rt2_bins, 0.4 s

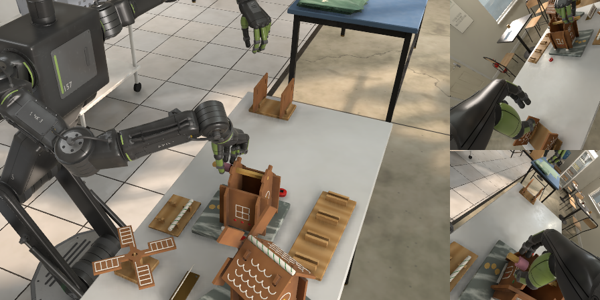R 579 -54 182, 2 -2 -100, -1 100 -2, 31, tips 14 24 125, 24 69 126, 6 70 126, -10 41 62, -22 40 56. L 466 408 286, 0 1 -100, -87 50 0, 28, tips 15 -26 124, 24 -68 126, 6 -69 125, -10 -40 66, -21 -39 60. Base. Camera 980 -945 954, -33 73 -60, 91 41 0

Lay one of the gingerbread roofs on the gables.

0 121 108 162 128 128 110 173 128 128 128 128 128 128 128 128 128 128 128 129 128 128 130 161 160 93 138 124 165 194 128 130 129 128 127 129 128 128 129 128 128 129 128 128 128 128 128 128
